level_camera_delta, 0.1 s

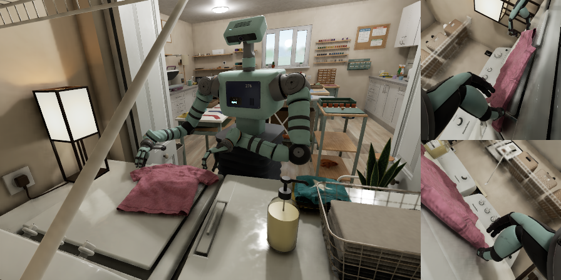R -344 426 839, -15 76 -64, 4 -64 -77, 36, tips 13 15 104, 18 64 106, 3 64 105. L -28 425 790, -29 80 -53, 72 55 43, 35, tips 13 -16 104, 18 -63 105, 4 -64 105. Base. Camera 470, -2 35 94, 100 6 0

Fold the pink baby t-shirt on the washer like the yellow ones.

R501498506500500500501t500500500m500501500 L503498504t500500500i500500500m500501500 B500500500
